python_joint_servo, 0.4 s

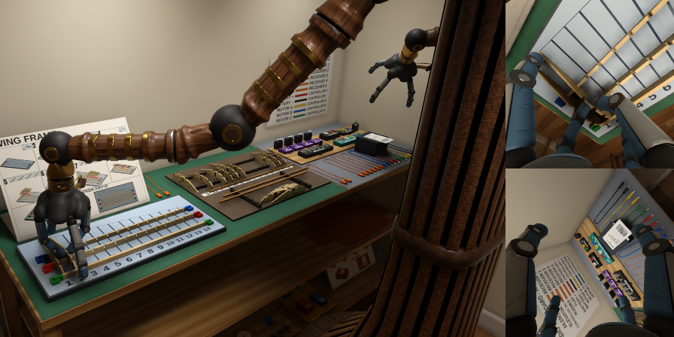R joints 106 81 -119 135 21 -70 -42, 485 -592 1093, 49 -41 -77, 12 90 -41, 195, tips 0 -110 179, 109 0 179, 0 109 179, -109 0 179. L joints 52 34 -3 52 1 -83 40, 530 788 812, 2 4 -100, -2 -100 -4, 2, tips 0 10 178, 116 0 177, 0 -12 179, -116 0 177. Torso joints 535. Base. Camera -478 1077 1483, 67 -62 -40, -66 -75 5
right.servo_j([1.842, 1.419, -2.080, 2.359, 0.367, -1.226, -0.740])
right.gripper.move(0.195)
right.move_thumb(0.000, -0.110, 0.179)
right.move_index(0.109, 0.000, 0.179)
right.move_middle(0.000, 0.109, 0.179)
right.move_ring(-0.109, 0.000, 0.179)
left.servo_j([0.910, 0.590, -0.057, 0.916, 0.023, -1.455, 0.692])
left.gripper.move(0.002)
left.move_thumb(0.000, 0.010, 0.178)
left.move_index(0.116, 0.000, 0.177)
left.move_middle(0.000, -0.012, 0.179)
left.move_ring(-0.116, 0.000, 0.177)
torso.move(0.535)
base.move(0.000, 0.000, 0.000)

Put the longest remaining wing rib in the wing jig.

left.servo_j([0.909, 0.588, -0.057, 0.919, 0.023, -1.456, 0.692])
left.gripper.move(0.010)
left.move_thumb(0.000, 0.014, 0.177)
left.move_index(0.126, 0.000, 0.172)
left.move_middle(0.000, -0.016, 0.178)
left.move_ring(-0.126, 0.000, 0.172)
